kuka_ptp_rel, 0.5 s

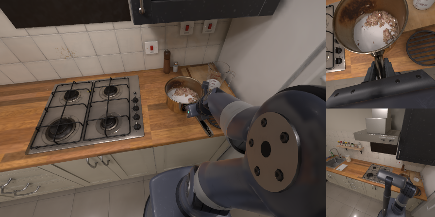R joints 20 -1 128 26 29 134, 371 -59 155, 49 5 -87, 10 -99 0, 24. Torso joints 566. Base. Head -10 52. Camera 15 140 675, 61 -11 -79, -17 -99 0

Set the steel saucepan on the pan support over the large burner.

PTP_REL {A1 -24.28, A2 2.79, A3 -2.88, A4 -9.29, A5 -3.55, A6 17.53}
GRIP(0.0)
